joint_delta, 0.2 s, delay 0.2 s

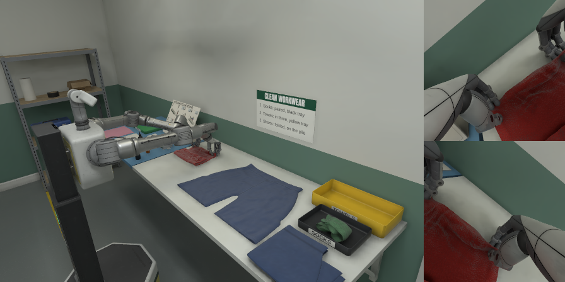R joints 86 23 -90 38 -96 49 -145, 834 -47 15, -8 0 -100, 100 4 -8, 3, tips 18 45 131, 25 64 134, 6 65 134, -11 63 132. L joints 75 40 -80 75 56 -57 61, 823 157 27, -6 1 -100, -100 3 6, 17, tips 16 -34 134, 25 -67 135, 6 -67 135, -11 -68 131. Torso joints 632. Base. Camera -229 -1475 851, 55 74 -38, 79 -61 -6

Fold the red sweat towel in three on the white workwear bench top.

R497497500496501501497497t500508497i499493498m500498499r500501500 L493511501525472502525512t499507500i500493500m500493500r500493500
